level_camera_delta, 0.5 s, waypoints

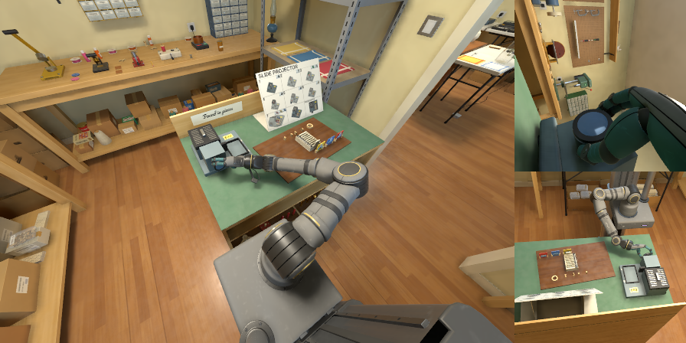R -164 563 482, -79 50 35, -61 -71 -36, 44, tips 13 11 105, 20 68 105, 5 68 105. Base. Camera 641, 0 79 62, 100 0 0

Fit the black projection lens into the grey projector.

R500499501500500499506t500496500i500502500m500502500 B500501500
